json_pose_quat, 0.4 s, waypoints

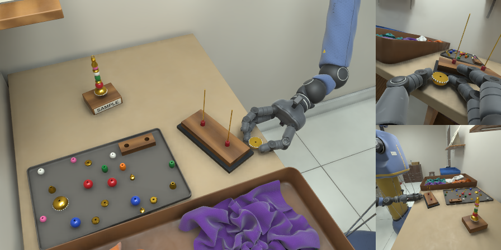R 517 -291 23, 80 59 -9, 59 -79 16, 42, tips 0 -24 179, 15 51 178, -15 31 181. Base. Camera 807 324 820, -9 -66 -75, -99 13 1
{"arm": {"position": [0.517, -0.291, 0.023], "rotation": [0.159, -0.680, -0.284, -0.657], "gripper": 0.042, "thumb": [0.000, -0.024, 0.179], "index": [0.015, 0.051, 0.178], "middle": [-0.015, 0.031, 0.181]}, "base": [0.000, 0.000, 0.000]}

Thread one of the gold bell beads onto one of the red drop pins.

{"arm": {"position": [0.517, -0.291, 0.032], "rotation": [0.153, -0.679, -0.288, -0.658], "gripper": 0.024, "thumb": [0.000, -0.012, 0.176], "index": [0.015, 0.051, 0.177], "middle": [-0.015, 0.027, 0.181]}}
